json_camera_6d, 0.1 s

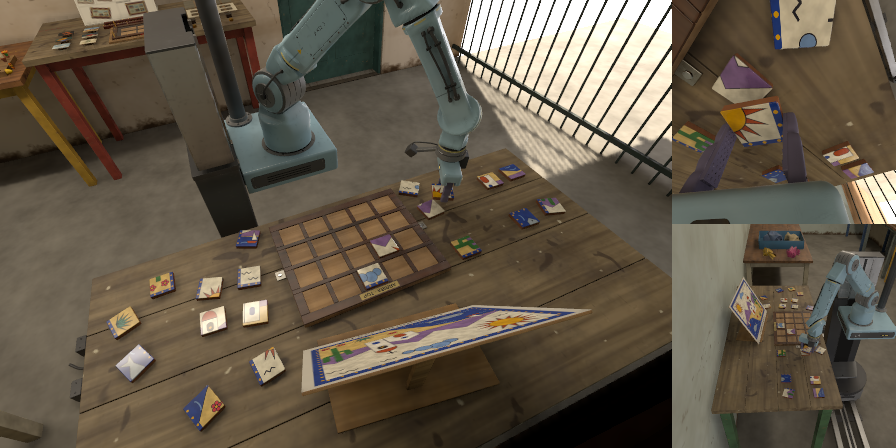R 277 -108 876, 4 67 74, 10 -74 66, 51. Base. Camera 656, -4 -66 -75
{"arm": {"position": [0.277, -0.108, 0.876], "rotation": [-0.994, -0.053, 0.097, 0.104, -0.742, 0.662], "gripper": 0.051}, "base": [0.000, 0.000, 0.000]}

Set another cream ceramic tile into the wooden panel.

{"arm": {"position": [0.262, -0.072, 0.836], "rotation": [-0.924, -0.263, 0.279, 0.382, -0.698, 0.606], "gripper": 0.046}, "base": [0.000, 0.000, 0.000]}
